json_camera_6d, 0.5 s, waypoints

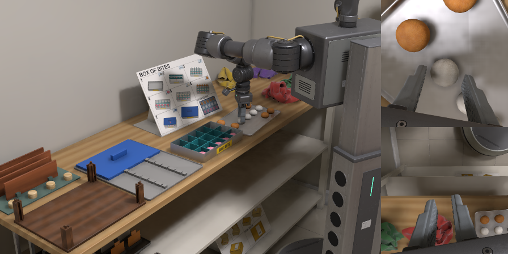R 683 -349 2440, 0 91 41, -42 37 -83, 20. L 234 -46 2454, 1 91 41, -13 -40 91, 47. Camera 991, -1 -91 -41
{"right": {"position": [0.683, -0.349, 2.440], "rotation": [0.907, 0.172, -0.385, -0.422, 0.371, -0.827], "gripper": 0.020}, "left": {"position": [0.234, -0.046, 2.454], "rotation": [-0.992, 0.058, -0.113, -0.127, -0.401, 0.907], "gripper": 0.047}}

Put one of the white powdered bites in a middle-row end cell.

{"right": {"position": [0.683, -0.350, 2.441], "rotation": [0.907, 0.173, -0.385, -0.422, 0.371, -0.827], "gripper": 0.020}, "left": {"position": [0.234, -0.040, 2.457], "rotation": [-0.993, 0.052, -0.109, -0.121, -0.398, 0.909], "gripper": 0.047}}
